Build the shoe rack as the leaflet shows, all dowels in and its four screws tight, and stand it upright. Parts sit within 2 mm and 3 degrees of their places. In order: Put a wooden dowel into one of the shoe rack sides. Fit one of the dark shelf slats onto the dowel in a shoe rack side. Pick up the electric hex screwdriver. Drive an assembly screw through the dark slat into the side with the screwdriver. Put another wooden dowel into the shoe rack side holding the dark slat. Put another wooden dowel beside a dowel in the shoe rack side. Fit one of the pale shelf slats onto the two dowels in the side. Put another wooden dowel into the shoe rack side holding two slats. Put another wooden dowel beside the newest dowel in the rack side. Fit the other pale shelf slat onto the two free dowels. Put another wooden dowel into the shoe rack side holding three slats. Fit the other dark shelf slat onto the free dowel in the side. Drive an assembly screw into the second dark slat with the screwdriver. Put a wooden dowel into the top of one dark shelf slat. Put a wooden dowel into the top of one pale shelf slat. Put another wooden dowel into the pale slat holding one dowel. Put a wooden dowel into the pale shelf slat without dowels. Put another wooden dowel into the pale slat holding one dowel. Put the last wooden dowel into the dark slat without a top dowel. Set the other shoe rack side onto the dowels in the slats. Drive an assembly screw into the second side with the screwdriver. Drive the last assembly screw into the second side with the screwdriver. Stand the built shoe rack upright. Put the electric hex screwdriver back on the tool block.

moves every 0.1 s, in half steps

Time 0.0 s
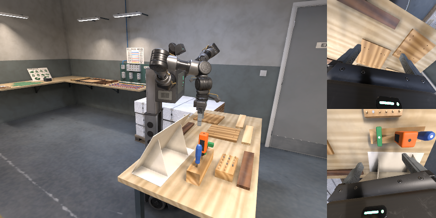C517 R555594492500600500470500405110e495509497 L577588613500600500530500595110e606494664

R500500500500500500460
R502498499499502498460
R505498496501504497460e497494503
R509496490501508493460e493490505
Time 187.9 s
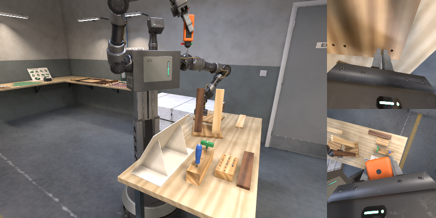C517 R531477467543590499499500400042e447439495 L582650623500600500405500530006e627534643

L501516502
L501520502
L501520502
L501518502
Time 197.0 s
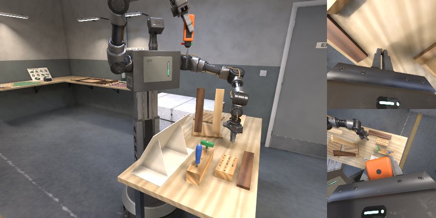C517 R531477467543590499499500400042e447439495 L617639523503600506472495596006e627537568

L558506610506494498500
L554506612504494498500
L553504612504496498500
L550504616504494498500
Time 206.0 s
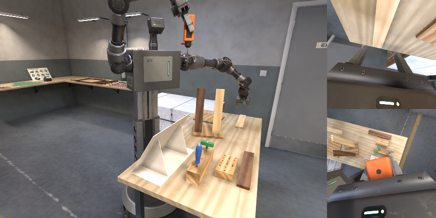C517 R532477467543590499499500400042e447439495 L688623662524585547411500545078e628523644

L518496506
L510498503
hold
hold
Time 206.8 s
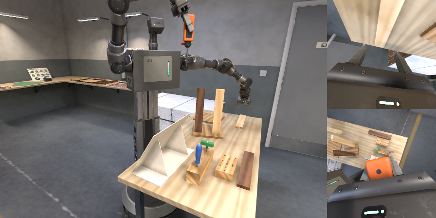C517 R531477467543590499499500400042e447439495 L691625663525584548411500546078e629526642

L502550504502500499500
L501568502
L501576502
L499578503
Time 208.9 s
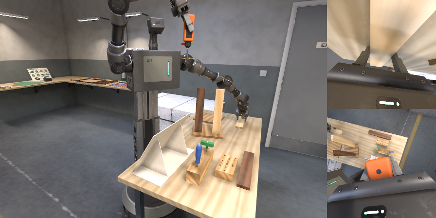C517 R532477467543590499499500400042e447440495 L691656663525584549411500546060e626557624

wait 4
L500500500
hold
hold
L500490500
L500480500
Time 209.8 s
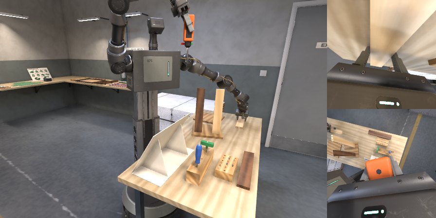C517 R532477467543590499499500400042e447440495 L691655663525584549411500547060e626556624

L501460502
L497448497
L490444470500504500500
L479452437500510500500
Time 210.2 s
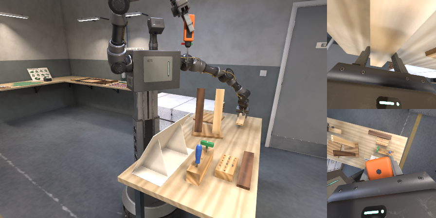C517 R532477467543590499499500400042e447440495 L690646660527583548412500548060e630544630

L471462408500516500500
L468466396500518500500
L466470386498520501500
L467470388498520501500
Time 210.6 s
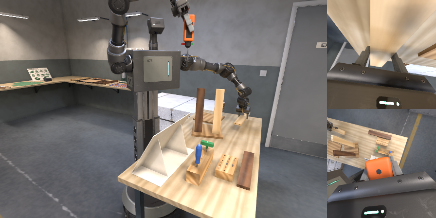C517 R532477467543590499499500400042e447440495 L684639639533583544420500559060e631534634

L468472394500518500500
L471474402500516500500
L475478417500514500500
L481482437500512500500
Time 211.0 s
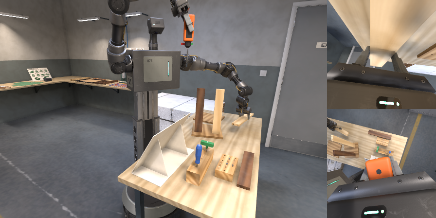C517 R532477467543590499499500400042e447440495 L678634621538583541426501568060e632532631

L485488454501508502500
L490492470500506500500
L494496485
L498496494
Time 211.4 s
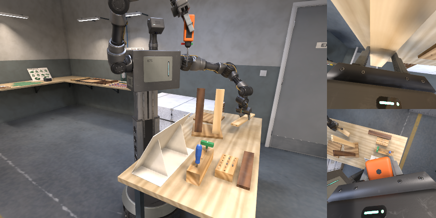C517 R532477467543590499499500400042e447440495 L677633615539583539429500571060e633533629

hold
hold
L498498501
hold
hold
L496498502
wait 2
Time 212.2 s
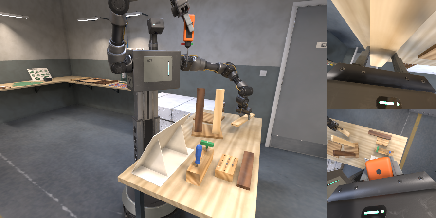C517 R532477467543590499499500400042e447440495 L677633615539583539429500570060e633533629

L498496501499500503500
hold
L500498500
B497500500
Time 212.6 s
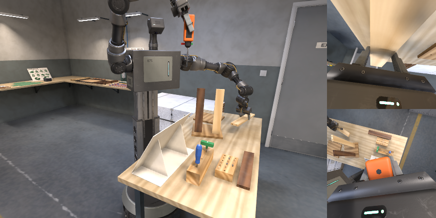C517 R532477467543590499499500400042e447440495 L676633616538584539429500570060e632532629

B488500500
B475500501
L494494507499500498500 B463500501
B452500502
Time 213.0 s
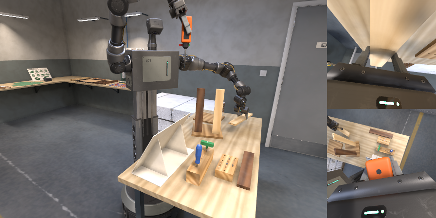C517 R528478474543590500499501400042e443440503 L673634623538583540429499570060e628532638

B444500502
B438500503
B435500503
B437500502
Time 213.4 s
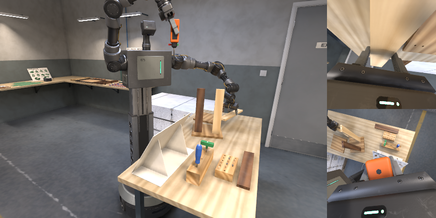C517 R516477499543590500499500400042e432440526 L660633648539583539428500570060e616532661

B439500502
B446500502
B455500502
B466500501
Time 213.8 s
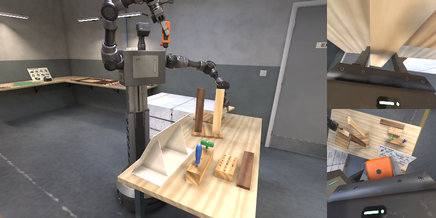C517 R506476518543590500500500400042e421440546 L650633668539583539428501570060e605532683

L502500495 B478500501
B491500502
B499500510
B501500524
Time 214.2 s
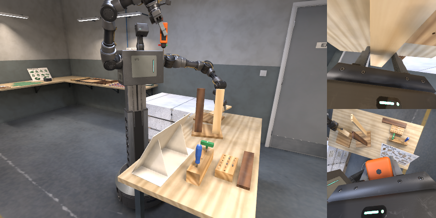C517 R503476526543590500500500400042e420440551 L646633676538583539428501569060e602532690

R504500498 L501500502 B500500542
B500500556
B500500565
R500494511 L499498507 B500500568
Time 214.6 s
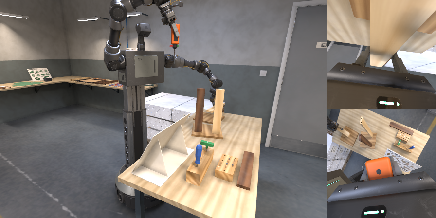C517 R523477536543590507516500401042e435440548 L639633707531583545418500557060e593532713

L498498501 B500500567
B500500562
B500500552
B500500537
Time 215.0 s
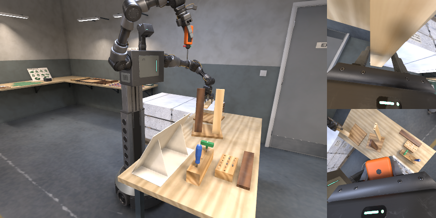C517 R543477551540590515534500406042e454440548 L625633742523583550409500541060e579532739

R494496500 L497496499 B500500521
R493498499 L498496496
R493498492 L501496493
hold
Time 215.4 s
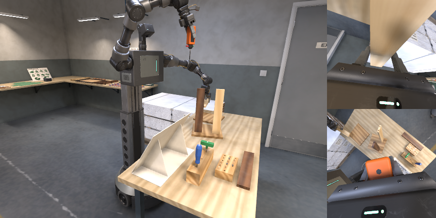C517 R546477556540590516538500407042e457439548 L621633748521584551407500537060e575532744

L498496496
hold
hold
hold
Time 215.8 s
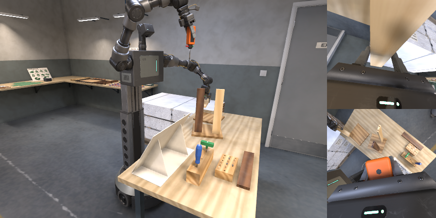C517 R546477555540590516537500407042e457440548 L622633748521583551407500537060e576532743

hold
hold
L496494491498500501500
L493490483494500502500
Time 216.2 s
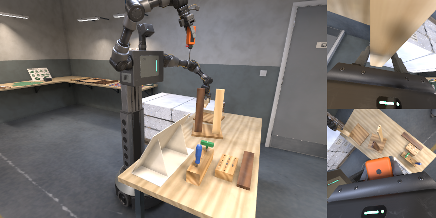C517 R545477555540590516537500407042e457439548 L622633748521583551407500537060e576532743

L486482467488498503500
L481476449483498505500
L474468431475498508500
L470464417471498508500
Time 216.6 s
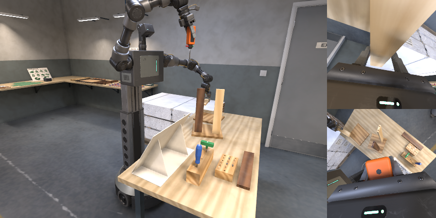C517 R546477555540590516537500407042e457439548 L618629738517589541407501536060e575529745

L465458404465496510500
L460458393463496511500
L460458387460496512500
L459460383458496513500
